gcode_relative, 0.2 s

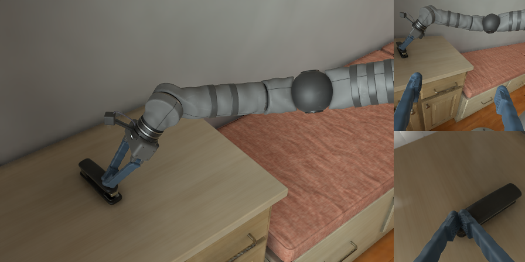R 810 8 887, 51 39 -77, 61 -79 1, 0. L 337 273 1078, 35 -87 -35, -93 -37 -1, 124. Camera 345 633 1668, 27 -72 -64, -94 -33 -2

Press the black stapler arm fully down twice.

T1 G91 G1 X-2.1 Y0.1 Z-10.7 A0.0 B0.0 C0.0 S0.6
